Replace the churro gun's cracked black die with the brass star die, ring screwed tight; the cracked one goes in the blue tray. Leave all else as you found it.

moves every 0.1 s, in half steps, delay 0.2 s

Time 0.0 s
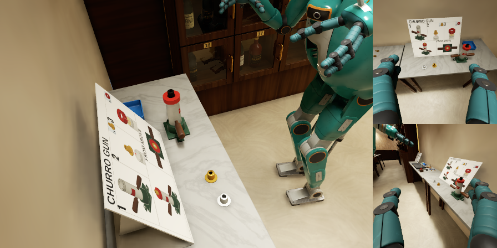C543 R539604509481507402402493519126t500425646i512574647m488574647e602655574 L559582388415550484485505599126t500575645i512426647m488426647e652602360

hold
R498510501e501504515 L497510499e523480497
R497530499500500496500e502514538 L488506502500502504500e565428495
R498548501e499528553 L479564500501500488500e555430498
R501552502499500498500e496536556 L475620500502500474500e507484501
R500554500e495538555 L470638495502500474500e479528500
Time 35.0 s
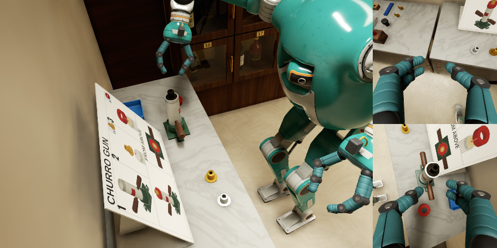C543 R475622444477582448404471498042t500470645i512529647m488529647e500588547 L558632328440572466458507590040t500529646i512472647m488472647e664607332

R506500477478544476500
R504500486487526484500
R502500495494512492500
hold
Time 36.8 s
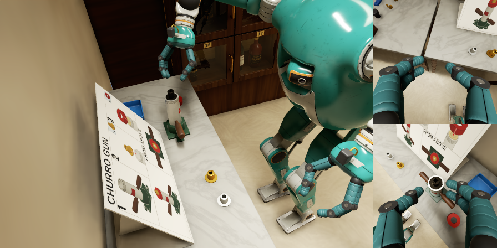C543 R477623438473578443410500543042t500470645i512529647m488529647e498589544 L554639330440574471455498590040t500529646i512472647m488472647e659617330

L468532521512500501500e460540489
L464532526512502501500e456538490
L460532531512502501500e451538490
L457532534511504499500e444538489
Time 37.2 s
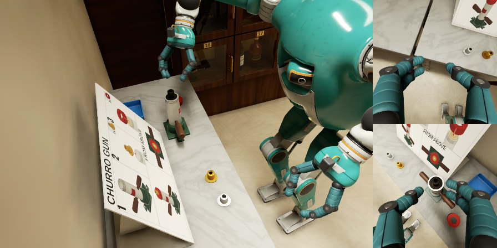C543 R477622437473577443410500543042t500470645i512529647m488529647e498589544 L547646335439576478455490589040t500529646i512472647m488472647e650625328

L455528540511506499500e441532491
L452528546508506498500e436530491
L451522549505508497500e430526492
L453522552505508497500e428522493
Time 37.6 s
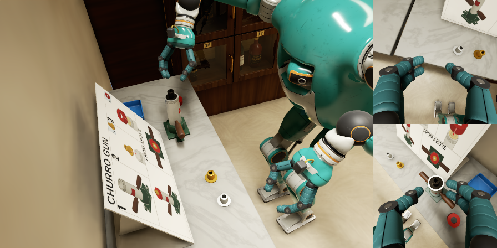C543 R477622437473577443410500543042t500470645i512529647m488529647e498588544 L537653343440578485458484589040t500529646i512472647m488472647e637633325

L452518555504510498500e429516495
L454514554501510497500e427508496
L456510553498510496500e427504498
L461508550498510496500e430502501
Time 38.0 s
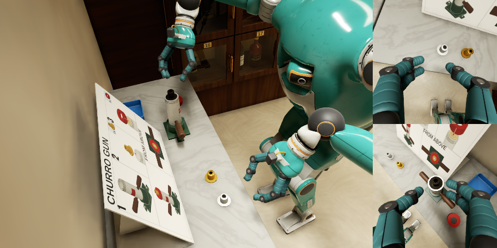C543 R477622437473578443410500543042t500470645i512529647m488529647e498589544 L527656354440580491463483592040t500529646i512472647m488472647e625636324

L465506548496510497500e435492501
L468506547494510497500e436488500
L471500543492510498500e439482501
L475500538493508499500e446484504
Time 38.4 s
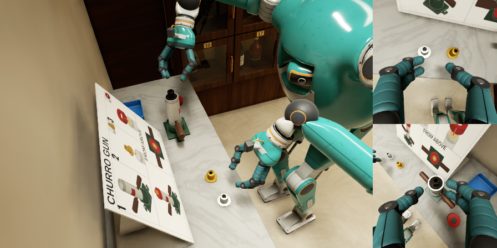C543 R477622437473578443410500543042t500470645i512529647m488529647e498589544 L518659366442581492470488595040t500529646i512472647m488472647e605635324

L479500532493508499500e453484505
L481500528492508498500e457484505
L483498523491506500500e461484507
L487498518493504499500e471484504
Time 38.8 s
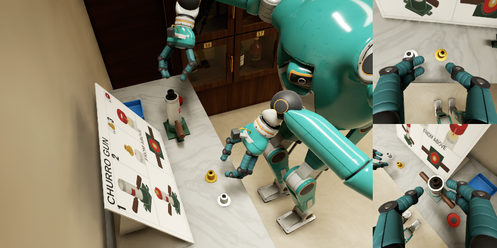C543 R477623437473578443410500543042t500470645i512529647m488529647e498589544 L514659373443582491476494597040t500529646i512472647m488472647e597632325

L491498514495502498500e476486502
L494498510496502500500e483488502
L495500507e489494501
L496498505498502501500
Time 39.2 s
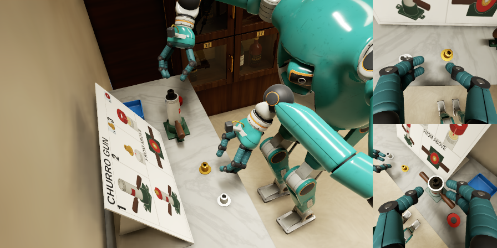C543 R477623438473578443410500543042t500470645i512529647m488529647e498589544 L511658376443581488478499598040t500529646i512472647m488472647e588629326

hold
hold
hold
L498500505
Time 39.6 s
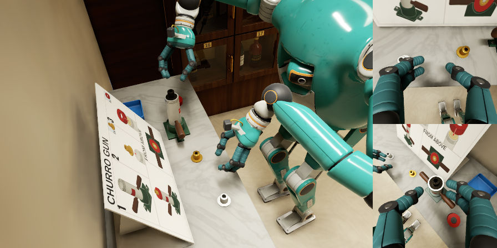C543 R477622437473577443410500543042t500470645i512529647m488529647e498589544 L510658377443581488479500598040t500529646i512472647m488472647e587628326

L493500513501504502500
L488502524499508503500
L483502536500510504500
L477502546498512505500
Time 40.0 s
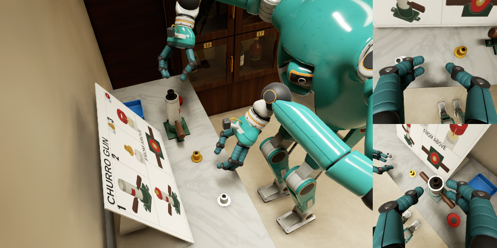C543 R477622437473577443410500543042t500470645i512529647m488529647e498589544 L509658380441580489482500598040t500529646i512472647m488472647e585629327

L475502552498512505500
L476502549500512504500
L481502542500512504500
L486500528500508504500
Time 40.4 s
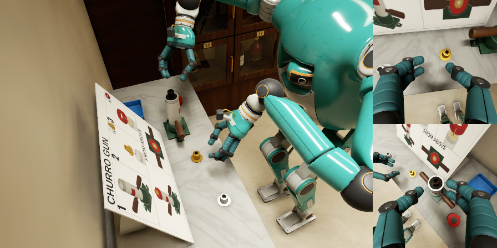C543 R477623438473578443410500543042t500470645i512529647m488529647e498589544 L504659389438578494490500599040t500529646i512472647m488472647e579632331

L493502517499504503500
L497500506
L499500503
hold
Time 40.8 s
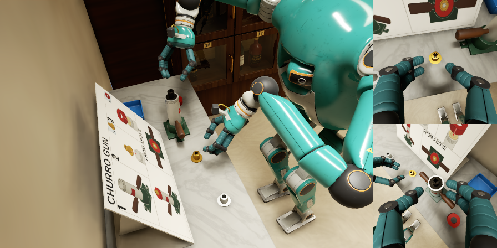C543 R477622437473577443410500543042t500470645i512529647m488529647e498589544 L502659395436577496495500600040t500529646i512472647m488472647e575634334

hold
R496506493505500497500i500499500m500499500 L495504498502502495500t500498500i500501500m500501500
R492512484511502494500t500504499i500496499m500496499 L486510499502502487500t500499500
R487522475515502494500t500503500m500496500 L474518498502500478500
R484528470517502493500m500497499 L468524499500500470500t500498500i500503500m500503500
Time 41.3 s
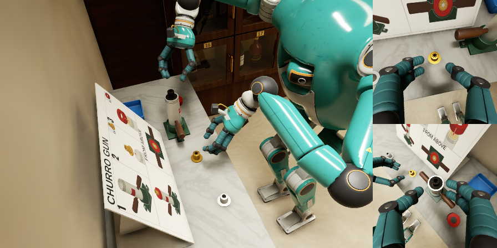C543 R477623437474579444410500543042t500470645i512529647m488529647e497589543 L501659395437578497495500600039t500529646i512472647m488472647e574634334

R487530475512500493500t500506499i500495499m500495499 L466526500502500470500t500496499
R492528486505500497500t500501500i500499500m500499500 L469528501502500474500t500498500
R497520495t500505499i500497500m500496500 L479528500500500484500t500496499i500503499m500503499
R500512496t500501500i500500501m500500501 L488526499501500493500t500500501i500501500m500501500
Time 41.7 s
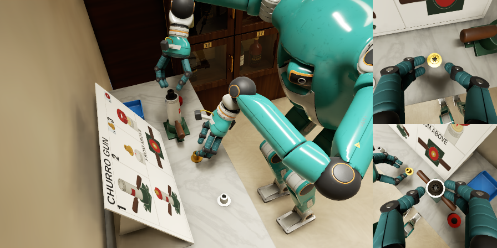C543 R473629431478586453410500543032t500475645i512524646m488524646e493591532 L494665395456590499495499600034t500526645i512475647m488475647e565632340

R501506497500500500500t500504499i500497499m500497499 L496520500t500501500
Rt500505501i500494500m500494500 L498514501i500499500m500499500
Rt500503501i500498500m500498500 L498506501t500501500i500499500m500499500
Rt500503500i500497500m500497500
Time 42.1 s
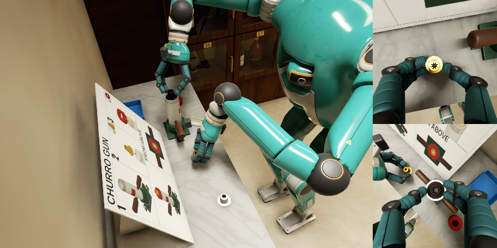C543 R473632431477586454410500544029t500477645i512523646m488523646e492592531 L492670395461592499495499600031t500525646i512476646m488476646e564633342

Rt500502500i500498500m500498500
Rt500505500i500496500m500496500 Lt500492500i500508500m500508500
Rm500496500 Lt500488500i500511500m500511500
Rt500499500i500496500m500496500 Lt500489500i500511500m500511500
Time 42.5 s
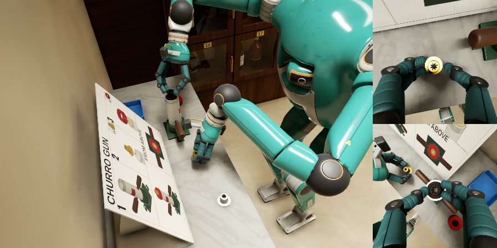C543 R473632431477586454410500544019t500482645i512518646m488518646e492592531 L492671395461592499495499600031t500525646i512477646m488477646e564634342

Ri500496500m500496500 Lt500497499i500502500m500502500
Rt500504499i500499500m500499500 Lt500494497i500504498m500504498
Rt500510497i500498499m500497499 Lt500490495i500507497m500507497
Rt500514496i500495498m500495498
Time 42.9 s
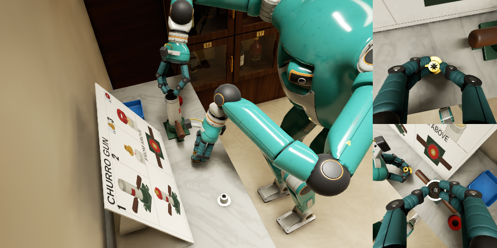C543 R473632431477586454410500544016t500481645i512515646m488514647e492592532 L492671395461592499495499600015t500516645i512484646m488484646e564634342

Ri500493497m500494497 Lm500507498
Ri500492497m500492497 Lt500492497i500507498
Ri500491497
hold
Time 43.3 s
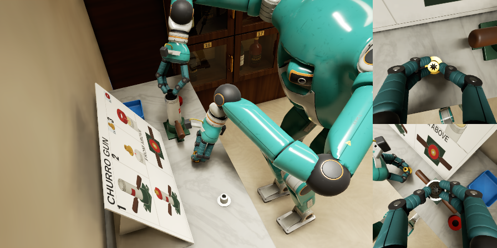C543 R473632431477586454410500544013t500485645i512516646m488515646e492592531 L492671395461592499495499600012t500514644i512485646m488485646e564634342

R500498500
R500496500
R499488503
R497476506498502501500
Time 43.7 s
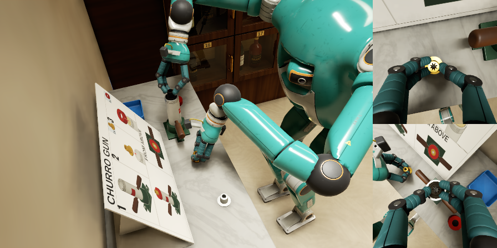C543 R473631431477586454410500544013t500486645i512515646m488515646e492592531 L492671395461592499495499600012t500515644i512485646m488485646e564634342

R490474519496506502500i500495499m500491497 L500500500
R479478536493508504500i500495498
R465490553489512506500 L500498500
R454504566488518507500 L500492500
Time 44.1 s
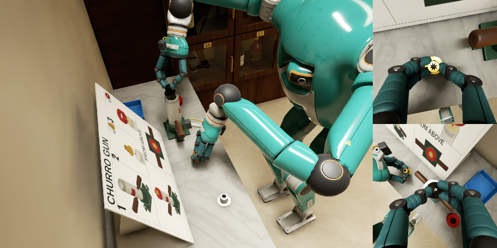C543 R471627435474584452412500547008t500488645i512513646m488514646e494590536 L492671395461592499495499600012t500515644i512485646m488486646e564634342

R444520569489520506500 L498478501
R436530562492518506500e526504549 L499458503498502501500
R429540549494516506500 L499438512498504505500
R424548536496514505500 L498422522500506513500
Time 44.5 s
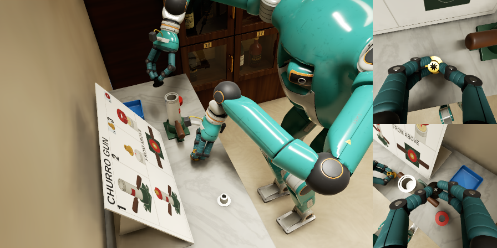C543 R458630449464579450419500559008t500488645i512513646m488514646e500591550 L492666395460592499496500600012t500515644i512485646m488486646e563631342

R425558524498512501500 L497418533501508518500
R426560510502510499500 L495416546501510520500
R428560502 L493418558501512518500
R437556497502504499500 L491422564499514512500
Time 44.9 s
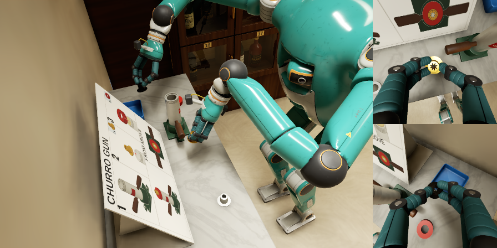C543 R443640455459577452424500565008t500488645i512513646m488514646e500595551 L491650401451587501501500600012t500515644i512485646m488486646e560626342

R452544496502504499500 L489430569500514500500
R470526495502502499500 L489442572499514489500
R483514498 L488456566498514483500
L489470556497512481500e459450551
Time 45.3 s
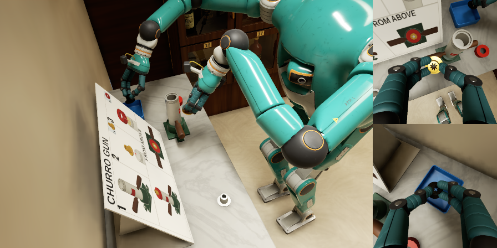C543 R431651454458579454426500567008t500488645i512513646m488514646e496602544 L489634415447585506511500599012t500515644i512485646m488486646e551617349

Re499494498 L493482542498510483500e472450537
L496488527500506487500e485462524
L498494513501502493500e493476513
hold
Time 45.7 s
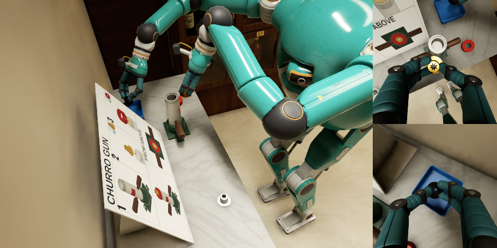C543 R429652454458579454426500567008t500488645i512513646m488514646e495603542 L487628426460591508519500598012t500515644i512485646m488486646e542607360

hold
hold
hold
hold
R494510497 L489502501498500505500t500493498i500508497m500507497
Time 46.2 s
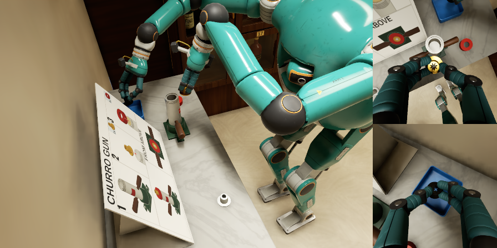C543 R429652454458579454426500568008t500488645i512513646m488514646e495603542 L487628427462592509520499598012t500515644i512485646m488486646e541604362

R490524494 L475506504498500510500
R489542492 L460512510497500515500
R489552492 L454516511496498518500
R494552497 L462514509497498515500
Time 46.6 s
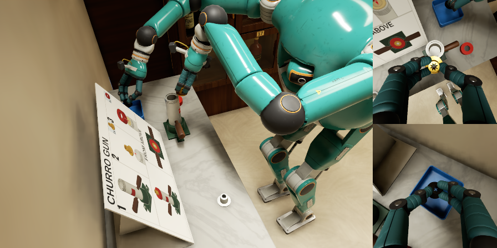C543 R428657453458579454426500567008t500488645i512513646m488514646e495605540 L481629428455589507520502598012t500515645i512486646m488486645e540605363

R499540498 L476514506499500512500
R501524502 L490512503t500491497m500506498
R502510499t500505498i500496498m500493497 L500510500
R500504500t500502499i500499499m500498499 L506504499
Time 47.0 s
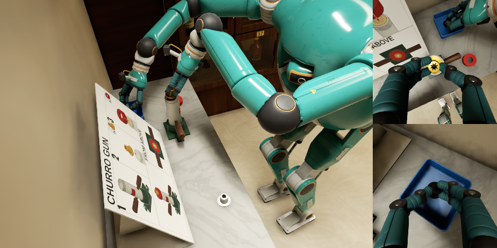C543 R427666452458579454426500568008t500488645i512513646m488514646e494610539 L475633430448585506519505598012t500515645i512486646m488486645e540607364

R500504500t500499500i500501500m500501500 L508500498
Rt500498500i500503500m500503500 L506500499
Rt500497500i500504501m500504501 L505500497499500498500
Rt500496499i500505500m500505500 L504502498
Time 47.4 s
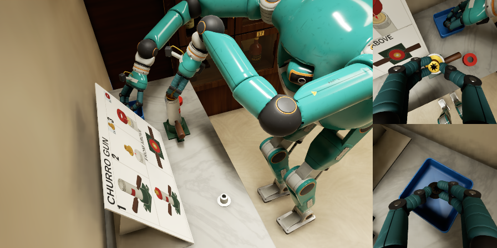C543 R427666452458579454426500568011t500486645i512513645m488515646e494610539 L476633430448585506519505598011t500515645i512486646m488487645e540607364

Rt500495500i500507501 L502502499498500496500t500493498i500505498m500504499
R501492502t500487501i500516501m500511500 Lt500498499i500502499m500501499
R504480503t500484501i500516501m500514500 Lt500501500i500499500m500499500
R507462505503496501500 Lt500502500i500498500m500497500
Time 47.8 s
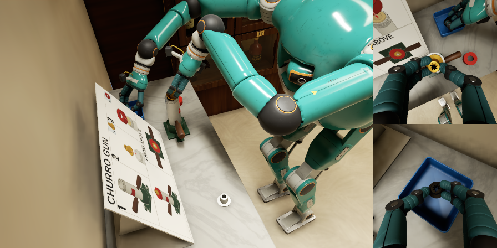C543 R427666452458579455426500568024t500479645i512521646m488521646e494610539 L477633430449586505519505598012t500515645i512486646m488487645e540607364

R509448509506490503500t500497500i500501500m500502500 L500502500t500503500i500497500m500496500
R515444510515476510500t500493500i500506500m500506500e505462513 Lt500504500i500496500m500495500
R520452512525460516500t500490500i500510500m500510500 Lt500504499i500496500
R524462510535440522500i500510500m500510500 L503492501t500511500i500488500m500488501
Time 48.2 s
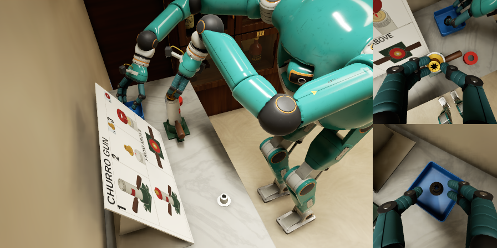C543 R429656454459580455420493560046t500468646i512531646m488531646e495604541 L477633429449586505519505598019t500519645i512482646m488483645e540607364

R527474508542426527500 L506482499t500504500i500495500m500495501
R529480507544420531500 L515472490501500502500t500511501i500489501m500488501
R528484510543416529500 L526466477502500504500t500513500i500487500m500486500
R528486510542414527500e503476501 L542466459504500507500m500487500
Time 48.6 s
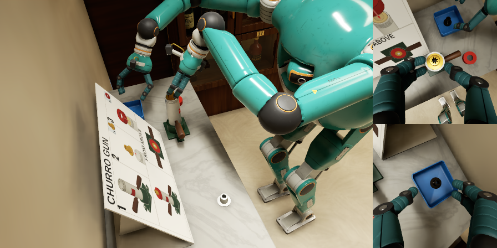C543 R434650456464584459407468516065t500458646i512540647m488540646e496600542 L478631429449586505519505598033t500526645i512475646m488476646e540606364

R529488507541414526500 L554472444506500511500i500492500
R529488507540414524500 L564480429508500514500t500503500
R529492507539412522500 L569486422508500514500
R527492508536410521500 L565488427505500513500
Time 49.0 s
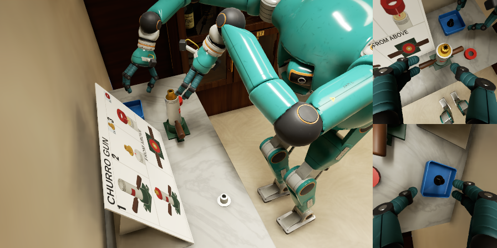C543 R442648459471590467434456439065t500458646i512541646m488540646e496595543 L490623417442581509519503598058t500538645i512463646m488463646e550605348

R530496509535408520500 L555490437504500512500
R530498509534408516500 L538492457504500507500
R527500508533408514500e499488494 L523496474502500504500e532508476
R527502508530406513500e499486494 L510500488
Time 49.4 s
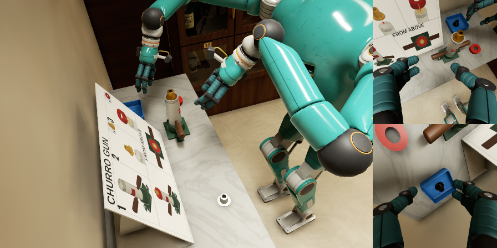C543 R449646461477594474497472404065t500458646i512541646m488541646e496594542 L502621404435575512519501598059t500539646i512462647m488463646e566607333

R527504508529404512500 L503500496
R530506509528404510500
R530508509525404509500
R527510508523404506500
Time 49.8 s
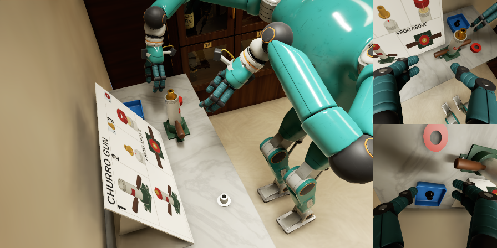C543 R454647462483597480557493418065t500458646i512541646m488541646e496592541 L503621402434574512519501598059t500539646i512462647m488463646e568608332

R529512507522404504500
R529514507520402503500e498500496
R530516509518402499500e498500496
R528516510517402498500e497504495
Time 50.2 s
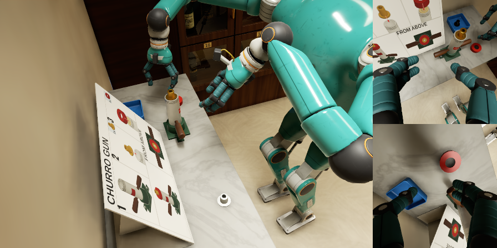C543 R462650465491599489599508487065t500458646i512541646m488541646e495593540 L503621402434575512519501598059t500539646i512462647m488463646e568608332

R527518508514404497500e497506495
R526520506512412496500e497506495
R523518506511424494500
R516512505507446496500
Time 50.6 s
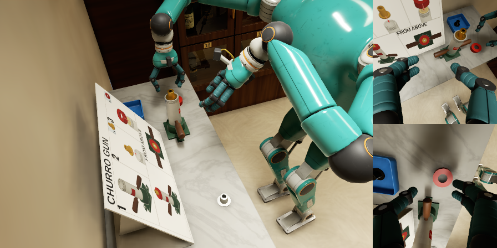C543 R468654467498600496583504556065t500458646i512541646m488541646e495594539 L503621402434575512518501598059t500539646i512462647m488463646e568608332

R509508504504468498500
R504504503502484499500
hold
hold
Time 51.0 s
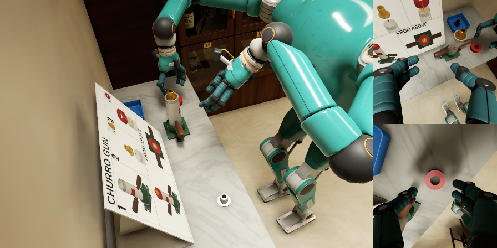C543 R470656468500600500564500577065t500458646i512541646m488541646e494595538 L503621402434575512519501598059t500539646i512462647m488463646e568608332

R499510498t500501500i500499500m500499500
R501522497t500505500i500496500m500496500
R504540498t500501500i500499500m500499500
R504550498t500505500i500496500m500496500
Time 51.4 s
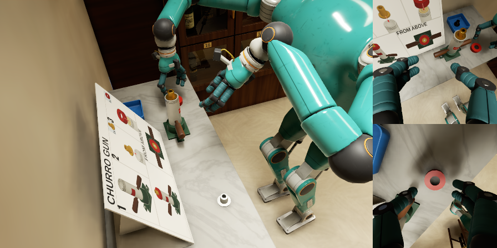C543 R470658467500600500563500577064t500459646i512540646m488540646e494597538 L503621402434575512519501598059t500539646i512462647m488463646e568608332

R502550499t500499500i500501500m500501500
R500542500t500504500i500496500m500496500
R500530500t500505500i500495500m500495500
R500518500
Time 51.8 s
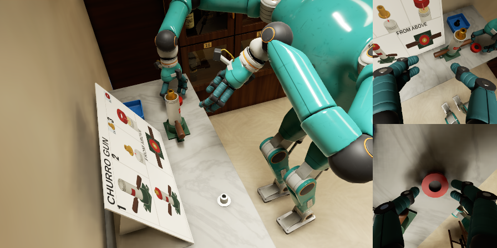C543 R471668467501600500564500577059t500461646i512538647m488538646e493600537 L503621402434575512519501598059t500539646i512462647m488463646e568608332

R500508500t500505500i500495500m500495500
Rt500500499i500499500m500495500
Rt500507498i500495499
Rt500520495i500485497m500486497
Rt500533489i500476494m500477494
Rt500535487i500474492m500474492
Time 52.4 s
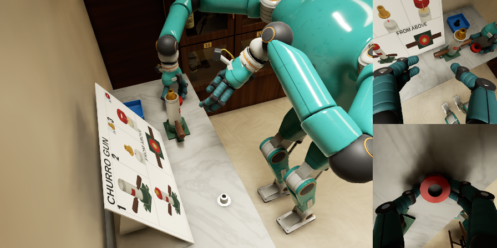C543 R471671467500600500564500577048t500467645i512533646m488532646e493603537 L503621402434575512519501598059t500539646i512462647m488463646e568608332

Ri500473492m500473492
R500494500
R500486500t500532488m500474492e500486500
R499466498t500531489i500474493m500475493
R500444496t500530489i500475493
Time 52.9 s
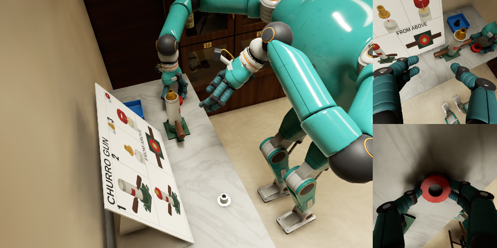C543 R471670467500600500564500577047t500468645i512532646m488532646e493602537 L503621402434575512519501598059t500539646i512462647m488463646e568608332

R500422491m500476493
R498410488
R499404482t500530490i500476494
R499402473e497458472
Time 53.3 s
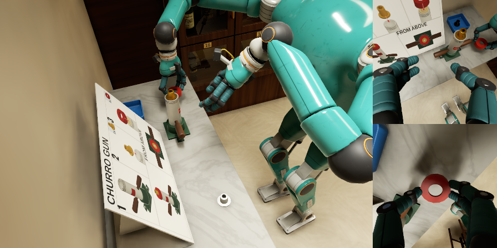C543 R471654465500600500564500577047t500468645i512532646m488532646e493595536 L503621402434575512518501598059t500539646i512462647m488463646e568608332

R501406459e493458458
R502416444e490464444
R502432428
R503448417
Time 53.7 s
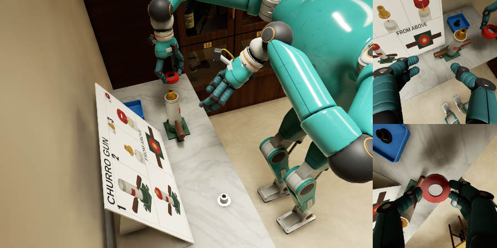C543 R471636458501600500563500577047t500468645i512532646m488532646e493588531 L503621402434575512518501598059t500539646i512462647m488463646e568608332

R504466410
R504482410501500502500t500529490
R504500423
R504512444e503498446
